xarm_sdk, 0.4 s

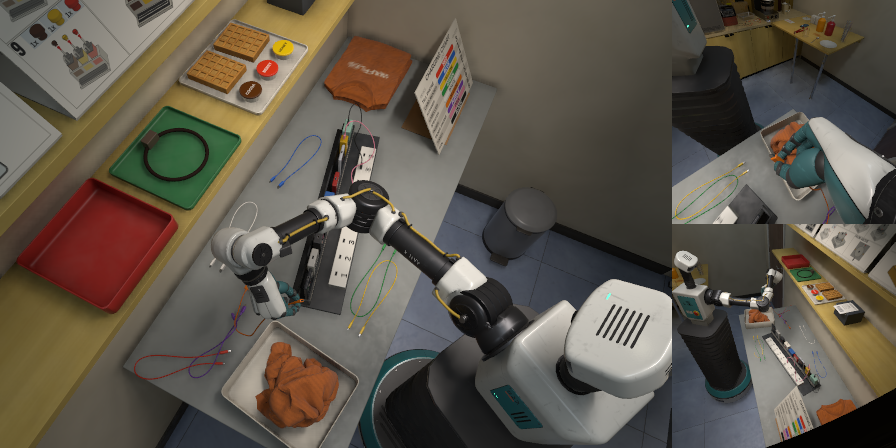R 296 -442 380, -51 7 -86, 46 87 -20, 0, tips 15 40 124, 16 57 125, 7 45 63, -10 43 56, -22 42 51. Base. Camera 399 -161 1352, -27 -36 -89, -82 57 2
arm.set_servo_cartesian([296.1, -442.0, 380.4, -166.7, -27.9, 146.0])
arm.set_gripper_position(0)
arm.move_thumb(15.3, 39.9, 123.5)
arm.move_index(16.2, 56.7, 125.4)
arm.move_middle(6.8, 45.3, 63.3)
arm.move_ring(-10.0, 43.2, 56.0)
arm.move_little(-21.8, 41.5, 51.2)
base.move(0.0, 0.0, 0.0)

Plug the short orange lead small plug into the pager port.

arm.set_servo_cartesian([295.9, -424.7, 415.3, -171.0, -31.6, 144.0])
arm.move_thumb(16.3, 50.2, 119.8)
arm.move_index(17.9, 45.8, 121.4)
arm.move_middle(6.8, 45.3, 63.1)
arm.move_ring(-10.1, 42.8, 56.5)
arm.move_little(-21.4, 41.5, 51.2)
